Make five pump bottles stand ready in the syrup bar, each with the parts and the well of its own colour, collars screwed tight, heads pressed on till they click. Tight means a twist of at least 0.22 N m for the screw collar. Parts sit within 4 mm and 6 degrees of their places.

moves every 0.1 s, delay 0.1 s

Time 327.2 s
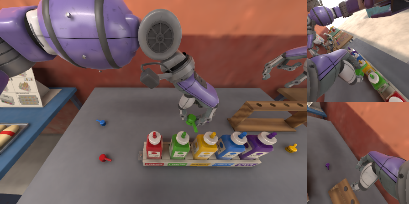C545 R611548327500600500451500587046t515516624i524577625m506577625r490540566e625523238 L528559292500600501403500524018t515469624i524437625m506436625r490457556e431511297 E500545

Lt501485496m500508497e500500500
hold
hold
hold
hold
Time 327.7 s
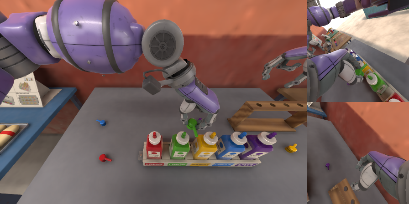C545 R611549327500600500451500587046t515516624i524577625m506577625r490540566e625523238 L529561291500600500403500526018t515470624i524437625m506436625r490457556e432512297 E500545

L490503492499501498500t501486496m500507497
L482505486498502496500
L485505489
L494504496
L501504499
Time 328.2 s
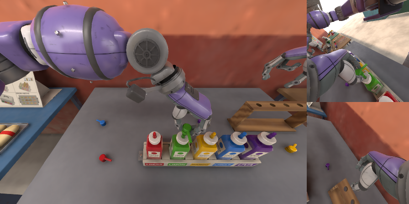C545 R611549327500600500451500587046t515516624i524577625m506577625r490540566e626523238 L524563287504600499404504528018t515470624i524437625m506436625r490457556e426515296 E500545

L501504500
L500504500
L499504500
L500503500
hold
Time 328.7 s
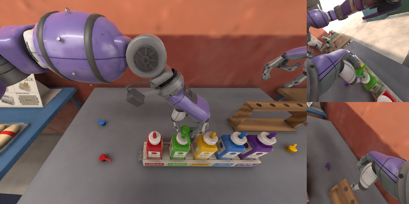C545 R611549327500600500451500587046t515516624i524577625m506577625r490540566e625523238 L524565287503600498404504528018t515470624i524438625m506436625r490457556e426515296 E500545

Lt501483495i498508498m500508497
Lt501481494i498509497m500509497
L500502500t501480493i498510497m500510496
L500505500
L500509500i499509497
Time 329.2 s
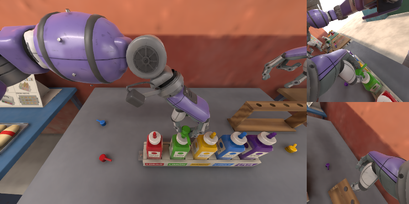C545 R611549327500600500451500587046t515516624i524577625m506577625r490540566e625523238 L524565287503600498404504528017t515469624i523438625m506436625r490457556e426515296 E500545

L500511500
L500512501
L500509501t502478493i498510497
L500504500t502477492m499511497
L500502500t502476491i498511496m499511496
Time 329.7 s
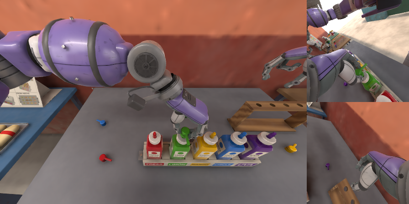C545 R611549328500600500451500587046t515516624i524577625m506577625r490540566e625523238 L524567287504600498404504527017t515469624i524438625m506437625r490457556e426517296 E500545

L500500501t502477492
hold
Li498511497
Lt501485495i499507498m500507497
Lt501483495m500508497
Lt501487496i499506498m500506498
Lt500495499i499502499m500502499
Lt500501500i500499500m500499500
Lt500501500i500499500m500499500
Lt500502500i500498500m500499500
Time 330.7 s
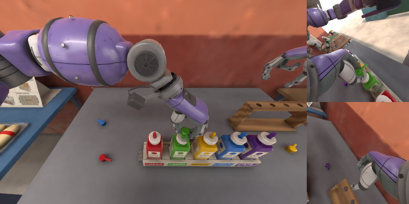C545 R611549327500600500451500587046t515516624i524577625m506577625r490540566e625523238 L524566287503600498404504528020t515471624i524436625m506435625r490457556e426517296 E500545

Lt500502500i500498500m500498500
Lt500502500i500497500m500497500
Lm500498500
L500497499500501500500t500502500i500497500m500498500r500500501e501494500
L501485499501503502500t500504500i500496500m500497500r500501505
L500472501502506503500t500504500r500503506
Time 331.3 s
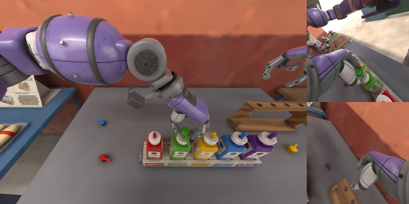C545 R611548327500600500451501587046t515516624i524577625m506577625r490540566e625523238 L524565287503600498404503528027t515474624i524432625m506431625r490457556e426515296 E500545

L492471507502511502500r500502507
L482482514500516501500i500499500r500501505
L471500524499518500500r500500504
L464516531500519500500e485524498
L461524533500519501500e486522497
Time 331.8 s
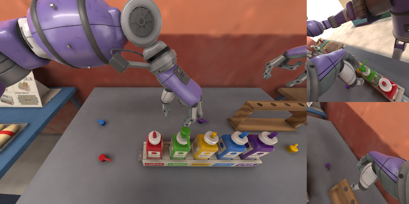C545 R611548327500600500451500587046t515516624i524577625m506577625r490540566e625523238 L513559296501600500416501554033t515477624i524429625m506429625r490460566e423519295 E500545

L460525534500519501500e489520497
L459526533500519501500e493519498
L459525532500519501500e495516498
L457526530500519501500e497513499
L457526528500520501500e500512500
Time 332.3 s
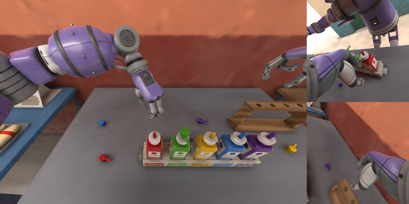C545 R611549327500600500451501587046t515516624i524577625m506577625r490540566e625523238 L492572313501600499439501579033t515477624i524429625m506429625r490460566e419529295 E500545

L457525525501520501500e500510500
L457524522501519501500e500508500
L454525519501519501500e498508499
L452525517501518501500e496508498
L450526514501518502500e495506497
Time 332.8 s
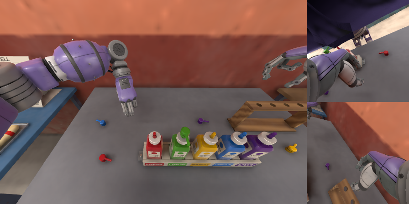C545 R611549327500600500451500587046t515516624i524577625m506577625r490540566e625523238 L469584324502600500469501595033t515477624i524429625m506429625r490460566e418533294 E500545

L449527512500518502500e494500496
L448525509501518501500e492498497
L447525507501519501500e490503495
L451523505501518501500e490505494
L455522504500516501500
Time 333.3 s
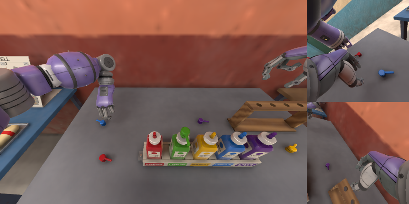C545 R611549327500600500451500587046t515516624i524577625m506577625r490540566e625523238 L445596328501600500498500600033t515477624i524429625m506429625r490460566e415534292 E500545

L465517503500512501500
L477510502501509501500
L489505501
L496502500
hold
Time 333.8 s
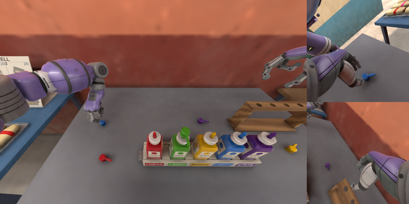C545 R611549327500600500451500587046t515516624i524577625m506577625r490540566e625523238 L432602329501600500515500599033t515477624i524429625m506429625r490460566e412536290 E500545

hold
L500504498
L500509497500501500500
L499515497
L500518499
L500522500
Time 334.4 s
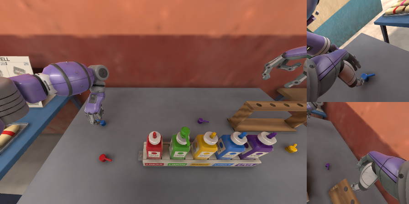C545 R611549327500600500451500587046t515516624i524577625m506577625r490540566e625523238 L431607328500600500516500599033t515477624i524429625m506429625r490460566e412539290 E500545

L500524500t500498500i500502500m500503500
L500520501t500492500i500508500m500505500
L500513500t500491500i500505500m500505500
L500505500t500496500i500505500m500505500
Li500504500m500505500
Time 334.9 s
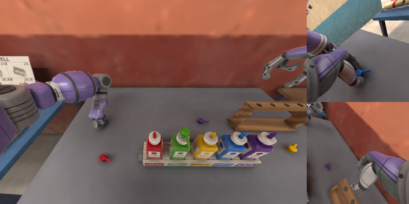C545 R611549327500600500451501587046t515516624i524577625m506577625r490540566e625523238 L431616328500600500516500599022t515471624i524435625m506433625r490460566e414543290 E500545

Lt500493498i499504499m500504498r500500499
Lt501482494i498507497m500507496r500500497
L500498500500499500500t502475491i498510496m500510495
L501485500500496500500t502480493i499508497m500509496r500500497e496490500
L503471500500492500500t502483495m500509497r500500497e493484499
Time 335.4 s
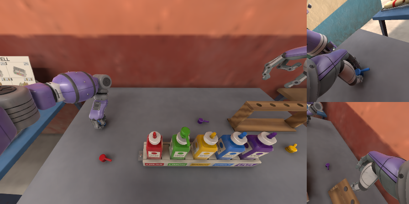C545 R611549327500600500451500587046t515516624i524577625m506577625r490540566e625523238 L431616328500600500515500599017t515469623i523437625m506435625r490460563e414544290 E500545

L515468500500487500500e496485500
L530474500500483500500t501482494i499509498r500500497
L544479500500481500500t501483495i499508498
L551482500499481500500t501480493i498510497m500510496r500499497
L556483499499480500500t501482494i498509497e515496508
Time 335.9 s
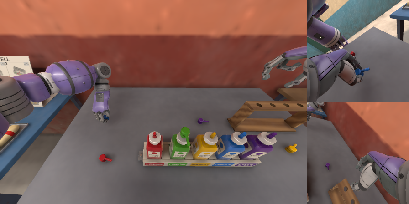C545 R611549327500600500451501587046t515516624i524577625m506577625r490540566e625523238 L442603328500600501491499600017t515469624i524437625m506435625r490460559e413538291 E500545

L555484499500480500500t502481493r500499498e514495508
L554484500500480499500t502479492i498511496m499511495r500499499e514496507
L554484499500480499500t503476491i498512496m499513495r500499499e514497507
L555484497500480499500r500499499e513496506
L556483495500479499500r500499499e512494506
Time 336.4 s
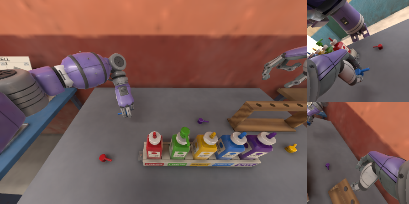C545 R611549328500600500451500587046t515516624i524577625m506577625r490540566e625523238 L471594328499600500457500590017t515468624i524437625m506435625r490458556e421536295 E500545

L554483494500480499500
L554483492500480499500
L553484489500480499500t502477491i498511496m500511495
L552484487501480499500t502478492e511490504
L550484486501480500500e512487504
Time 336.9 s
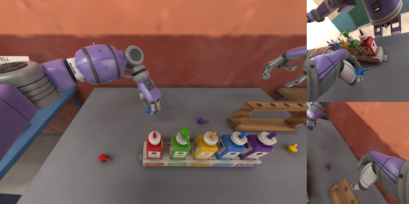C545 R611549327500600500451501587046t515516624i524577625m506577625r490540566e625523238 L500585324500600499427500568017t516468624i524437625m506436625r490457556e428533298 E500545

L550483484500480500500e514486504
L549485482500480499500e515486504
L550484481501480499500t502479492i499510497e519483504
L548484479501480499500e521478503
L548483477500480499500e526473502
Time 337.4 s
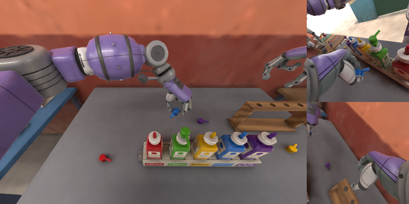C545 R611549327500600500451501587046t515516624i524577625m506577625r490540566e625523238 L526576315499600500408499538017t516469624i524437625m506436625r490457556e437525300 E500545

L550484475500479499500e531468500
L549484475501480499500
L550484474501480499500
L548484476501480499500
L546485477500481500500e543477489
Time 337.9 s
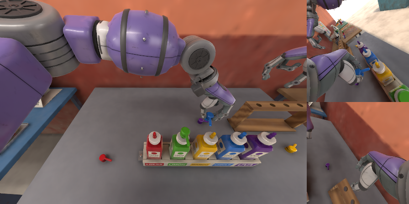C545 R611549327500600500451501587046t515516624i524577625m506577625r490540566e625523238 L551568302500600500400500503017t516468624i524437625m507436625r490457556e454509299 E500545

L542486479500483500500e539491491
L532490484501487499500e530503495
L522492489501491499500t501486496i498506498m499508497e521506497
L511496496500495499500t501484495i498508498m499509497e510505499
L504498499500498500500t501486496i499507498m499508497e503503500
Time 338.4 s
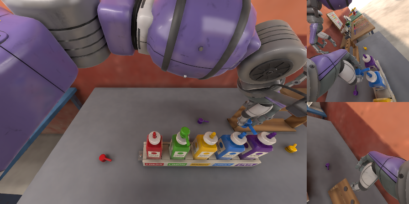C545 R611549327500600500451500587046t515516624i524577625m506577625r490540566e625523238 L570562292500600500403500476017t516469624i524437625m506435625r490457556e472505295 E500545

Li499507498
Lm500507497
L499501498500501499500
L495503489500502498500e493507504
L492505482500504496500e490511506
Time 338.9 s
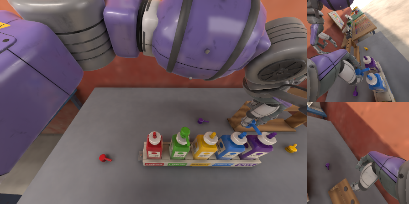C545 R611549327500600500451500587046t515516624i524577625m506577625r490540566e625523238 L571561292500600500403500475018t515469624i524437625m506436625r490457556e473506295 E500545

L494505486e491510505
L498504495e497505502
L500505499e500504501
L501504500
L500504500
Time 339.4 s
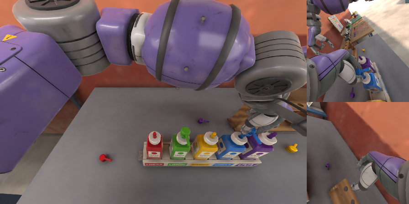C545 R611548327500600500451500587046t515516624i524577625m506577625r490540566e625523238 L569563287504600500402504478018t515469624i524437625m506436625r490457556e470509297 E500545

L500504500
hold
Lt500484495i499508498m500508497
Lt501481493i498509497m500510496
Lt501478492i498510497m500511496
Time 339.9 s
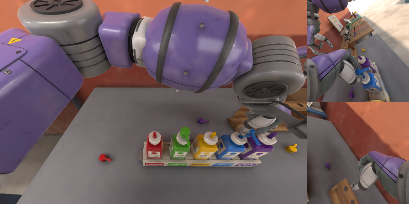C545 R611549327500600500451500587046t515516624i524577625m506577625r490540566e625523238 L569565287504600500402504478017t515469624i524437625m506436625r490457556e470510297 E500545

L500502500t502477491i498511496
L500505501m500512495
L500509501e500512503
L500511500e502515503
L500512500t502476491i498511496e500516503
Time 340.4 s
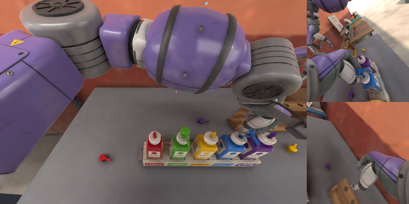C545 R611548327500600500451500587046t515516624i524577625m506577625r490540566e625523238 L569565287504600500402504479017t515469623i524438625m506436625r490457556e470512298 E500545

L500509501e500511502
L500505501t502475491
L500502501
L500500500
hold
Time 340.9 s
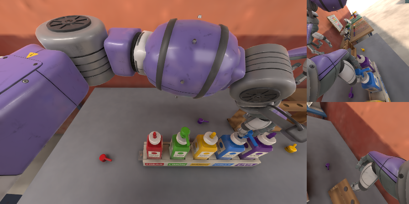C545 R611549328500600500451500587046t515516624i524577625m506577625r490540566e625523238 L569567287504600500402504479017t515469623i524437625m506436625r490457556e470515299 E500545

hold
Lt502478492i499510497m499511496
Lt502476491i498511496m499512495
Lt501484495i499507498m500508497
Lt500495498i499502499m501503499
Lt500501500i500499500m501500500
Lt500501500i500499500m500499500
Lt500501500i500498500m500498500
Lt500501500m500498500
R500500500500499500500t500502500i500497500m500497500 L500498500t500502500i500497500m500497500
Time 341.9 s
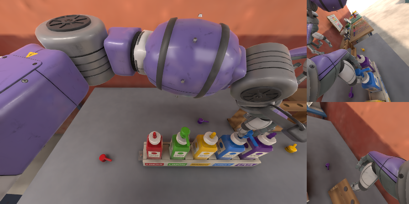C545 R611549327500600500451500587046t515516624i524577625m506577625r490540566e625523238 L569567287504600500402504478022t515471624i524435625m506433625r490457556e470515299 E500545

R498499500500495500500t500505500i500495500m500495500 L500485500500499502500t500506500i500495500m500495500r500501504
R495499501500490500500i500495500 L498470501500498504500m500496500r500501505
R490507501500485500500t500504500m500497500 L485466504501496503500m500498500r500501506
R485516501500481500500t501503500 L470471507500493501500i500498500r500501505
R483521502500480500500t501511499i500495499m500495499r500500498 L455482511500492500500t500501501r500501505e458485502
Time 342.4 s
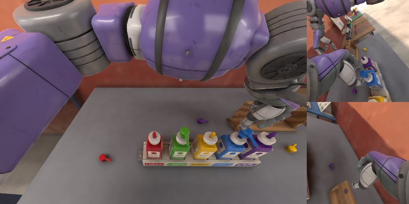C545 R608551328500600500437500578036t515521624i523572625m506572625r490540566e624523240 L565556288500600500403501474032t515477624i524430625m506429625r490458561e469509298 E500545

R482521502500480500500t500499500i500499500m500499500r500500501 L447492513500493501500r500501504e450492502
R483521502500480501500t500498500i500501500m500501500r500500501 L443498513500493501500e444497500
R483521502500480501500t500496501 L442499514500493500500e441499496
R483522502500480500500 L442499514500493500500
R483522501500480500500 L443499513499493501500
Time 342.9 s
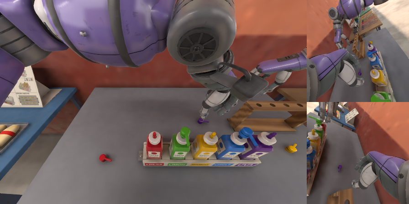C545 R599561329500600500414500551034t515522624i524571625m506571625r490540566e623524246 L537552294501600501408501462034t515478625i524429625m506429625r490460566e443505298 E500545

R483522501500480500500 L442499513499492501500
R483521502500481500500 L443500513499493501500
R483521502500481500500 L442500514500493501500e447508475
R483521501500480500500 L442499514500493501500e449506470
R483521501500480500500 L443499513500493501500e452508467
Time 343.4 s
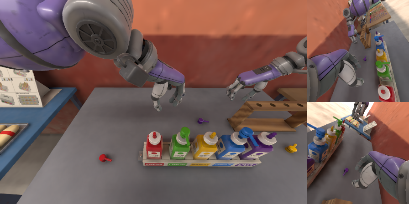C545 R590574329500600500401500513034t515523624i524571625m506572625r490540566e619527257 L504551302501600500414501448034t515478625i524429625m506429625r490460566e408510285 E500545

R483521502500480500500 L444499513500493501500e455512465
R483522502500480500500e488503521 L443499514500493500500e460513463
R483521502500480500500 L442499514499493500500e465512461
R483520502500481499500 L443499513499493501500e469511461
R483522501500480499500 L443499513500492501500e473512461
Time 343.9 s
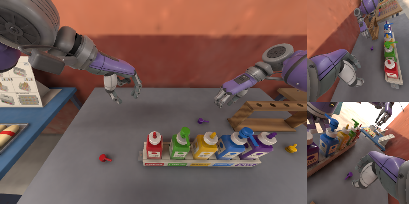C545 R581585331500600500403500477034t515523625i524571625m506572625r490540566e612529269 L474551309501600500422500438034t515478625i524429625m506429625r490460566e387516265 E500545

R484521501500480500500 L444498513500492501500e478510463
R484521501500481500500 L444498514500493500500
R483521502500481500500 L443499514500493500500
R483521502500481500500 L443499513500493501500
R484519502500481500500 L444499513500493501500
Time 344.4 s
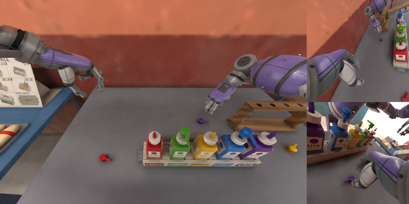C545 R573595331500600500415500447034t515523625i524571625m506572625r490540566e605533277 L448550315501600500430501429034t515478625i524429625m506429625r490460566e379521250 E500545

R485518501500483500500 L443499514499492501500
R489514501500487499500 L443499514500492500500
R492510501500491499500 L442499513500493500500
R496504500500495500500 L442498513500493501500
R499501500 L444498513500493501500
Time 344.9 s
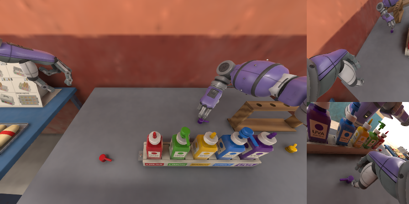C545 R567602332500600500430500428034t515523624i524571625m506572625r490540566e597537284 L417549322501600500439500420034t515478625i524429625m506429625r490460566e376524240 E500545

L448499513500493501500
L451499511500493501500
L463499509500495501500
L475500506500497501500
L488500504
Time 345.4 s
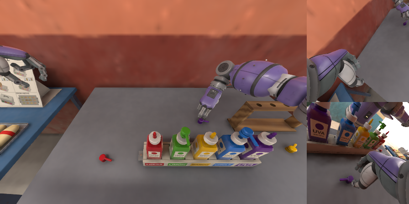C545 R567602332500600500431500428034t515523624i524571625m506572625r490540566e597538284 L394549328500600500448500414034t515478625i524429625m506429625r490460566e376525240 E500545

hold
hold
hold
hold
R500512500500498500500
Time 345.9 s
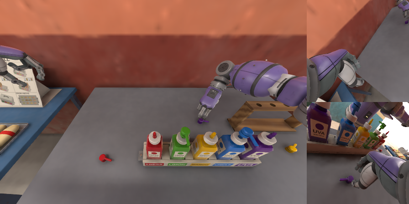C545 R567602332500600500431500428034t515523624i524571625m506572625r490540566e597538284 L391549329500600500449500414034t515478625i524429625m506429625r490460566e376525240 E500545

R500524500500496500500
R500530500e490511505 L500500500
R500528500t500504500i500498500m500498500
R500519500t500506500i500492500m500492500
R500513499i500490500m500490500
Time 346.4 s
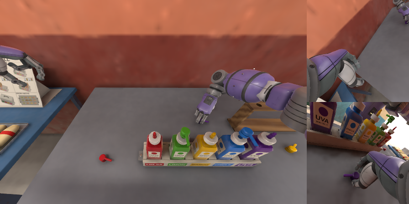C545 R567614332500600500433500425031t515524625i524570625m506570625r490540566e593542286 L391549329500600500449500414034t515478625i524429625m506429625r490460566e376525240 E500545

R500505500t500505500i500495500m500495500
Rt499500500
Rt501511497i499497499m500497499r500500499
Rt502521493i499491497m500491496r500500497
R500499500t503528489i498487495m500487494
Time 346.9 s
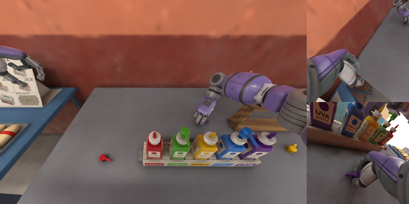C545 R567616332500600500433500425020t515529624i523564625m506564625r490540566e592544286 L391549329500600500449500414034t515478625i524429625m506429625r490460566e376525240 E500545

R500489500500504500500t502526490r500500497
R500478499500508500500t502523492i498488496m499488495r500500497
R502470495500513500500t501517494i499491497m499490496
R504469490500517500500r500500497
R506471483500519500500t501519494e533482473
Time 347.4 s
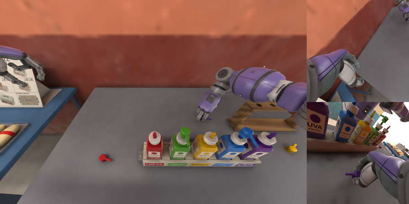C545 R567605330500600500422500438018t516530624i524563625m506564625r490540561e601539280 L391549329500600500449500414034t515478625i524429625m506429625r490460566e376525240 E500545

R508474477500520500500t501518495i498492498r500501497
R509476473500519501500t501521493i498490497m500489496r500501497
R509475472500520501500t502523492i498489497m500488495
R509475472499520501500t502525491i498487496m500487495r500501498
R509475473499520501500t502524491i498488496
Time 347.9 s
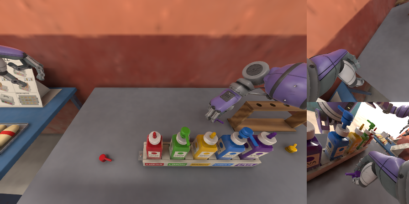C545 R572592316500600501405501469018t516531624i524563625m506564625r490542557e618532260 L391549329500600500449500414034t515478625i524429625m506429625r490460566e376525240 E500545

R510476473500519500500t502523491r500502499
R510476473500519500500t501522492i498489496m499488495
R510477475499519501500
R509479478499519501500t501521493i498490497m500489495
R509482482500519500500
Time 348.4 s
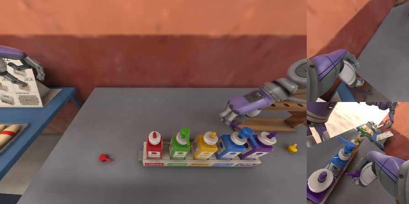C545 R576581304500600500400500501017t515531624i524563625m506564625r490544555e625529241 L391549329500600500449500414034t515478625i524429625m506429625r490460566e376525240 E500545

R510482485500519500500t501520493
R517476484499520501500
R523471481499519501500i499490497
R526471484500518500500
R524475489500517500500e499503474
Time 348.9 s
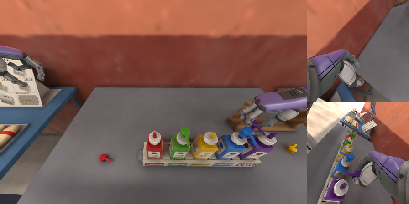C545 R586567294500600500408500538018t516530624i524563625m507564625r490544555e627528218 L391549329500600500449500414034t515478625i524429625m506429625r490460566e376525240 E500545

R518482494499512500500t501519494i498491497m499490496e499506485 Le501498498
R512489497499508500500e498504492
R507495500500504500500t501512496i498494498m499493497
R503499500i499494498
Rt501513496
